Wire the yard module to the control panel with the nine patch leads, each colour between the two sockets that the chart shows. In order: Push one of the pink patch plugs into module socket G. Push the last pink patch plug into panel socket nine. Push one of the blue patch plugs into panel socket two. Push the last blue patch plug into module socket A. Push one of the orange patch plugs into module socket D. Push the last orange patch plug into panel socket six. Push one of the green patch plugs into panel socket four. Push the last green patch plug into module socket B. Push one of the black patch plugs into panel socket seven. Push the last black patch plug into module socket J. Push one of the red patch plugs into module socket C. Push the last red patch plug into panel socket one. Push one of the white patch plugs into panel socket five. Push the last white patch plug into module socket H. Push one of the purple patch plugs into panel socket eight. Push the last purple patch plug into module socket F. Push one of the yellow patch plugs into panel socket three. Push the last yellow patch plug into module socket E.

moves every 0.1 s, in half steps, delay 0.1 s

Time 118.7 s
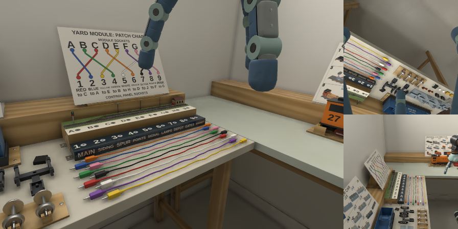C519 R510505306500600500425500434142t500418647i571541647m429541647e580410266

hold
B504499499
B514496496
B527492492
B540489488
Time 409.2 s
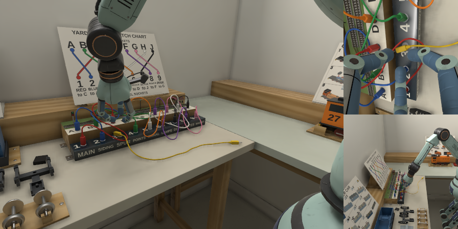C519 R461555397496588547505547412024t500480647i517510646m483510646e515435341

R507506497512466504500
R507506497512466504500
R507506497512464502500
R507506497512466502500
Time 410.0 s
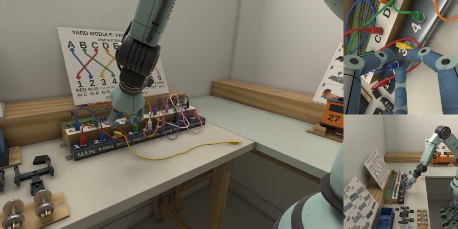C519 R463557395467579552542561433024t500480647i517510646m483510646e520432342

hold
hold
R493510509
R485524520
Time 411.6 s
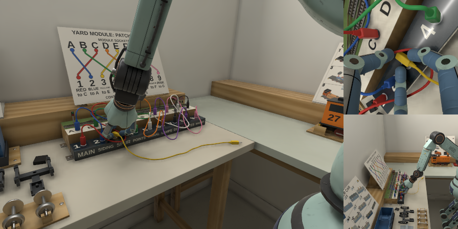C519 R456569401467579552543561434024t500480647i517510646m483510646e511443348

hold
R502500500500494500500t500501500
R506502501500490500500t500505498i495497498m505497498
R506506501t500509496i490494495m510494495
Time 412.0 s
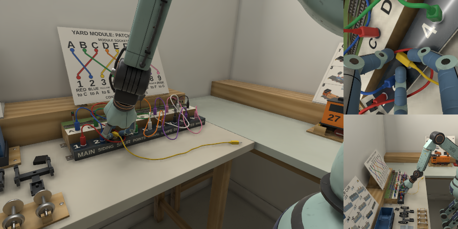C519 R455569401466579551544561434024t500480647i517510646m483510646e512443349

R502506498500498500500t500510495i488493494m512493494
R500506498t500507497
hold
Rm508498497
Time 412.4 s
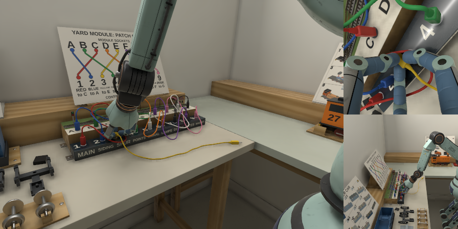C519 R456571401464579550546561436007t500491642i512505644m488504643e512443349

Rt500501500i492498497
hold
Ri491497497
Rt500502499i491497496m509498496
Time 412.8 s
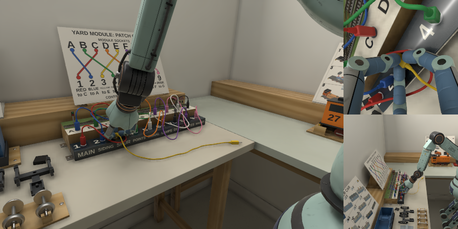C519 R456571401464579550546561436007t500491643i512505644m488504644e512443349

Rt500502500
R500500500
R505494493i491497496
R511488483t500502499m510497496
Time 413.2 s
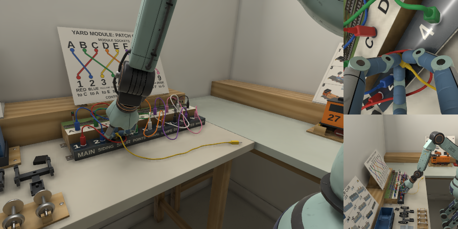C519 R457570400464579550546561436006t500492643i512504644m488504644e512443349

R511482483500506500500i490497496
R508478489500514500500
R503470492500524500500t500502499
R501464494500532500500
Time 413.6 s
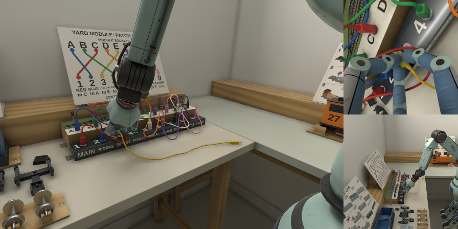C519 R459566398468579553541562433006t500492643i512504645m488504644e513440346

R503466496496536499500i490497495
R503470496492536499500
R500474500488536498500
R500480500486536498500
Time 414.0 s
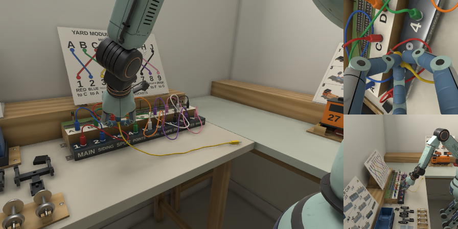C519 R460559397483581556522559422005t500493643i511504645m488504644e514436341

R500480500486536500500
R500480502484534500500
R500480502484534500500
R500482502486536500500
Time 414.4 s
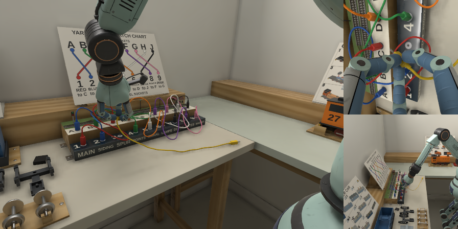C519 R460554397497587549500549413005t500493643i511504645m488504644e514435340

R500482502486536500500
R500480502486534500500
R500484502488526498500
R500488502490520498500
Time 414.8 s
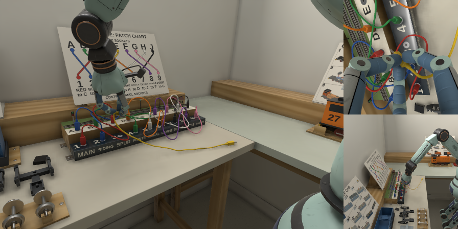C519 R460550397510592538476539411005t500493643i511504645m488504644e513437342

hold
R500498500498504500500
hold
hold
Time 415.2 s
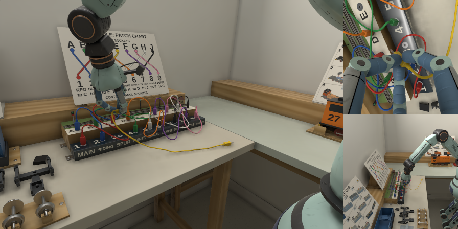C519 R460549397512593535471537412005t500493643i511504645m488504644e513438342

hold
R502500502497506506500
R502498502492512511500
R501496504489518517500
